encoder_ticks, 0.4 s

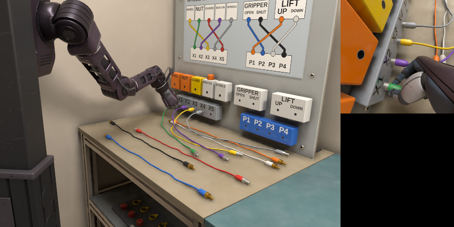R joints 40 8 23 59 -31 -73 141, 604 -425 57, 77 -22 -61, -61 -55 -57, 3, tips 13 28 104, 13 49 106, 6 38 53, -8 36 47, -18 36 43. Torso joints 760. Base. Camera -760 -495 408, 96 7 -28, 8 -100 1
2497,2143,2310,2724,1700,1223,3651,3,13,28,104,13,49,106,6,38,53,-8,36,47,-18,36,43,760,0,0,2048

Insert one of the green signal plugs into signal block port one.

2492,2140,2310,2733,1700,1220,3650,9,12,23,105,13,54,106,6,38,52,-9,36,47,-18,35,43,760,0,0,2048
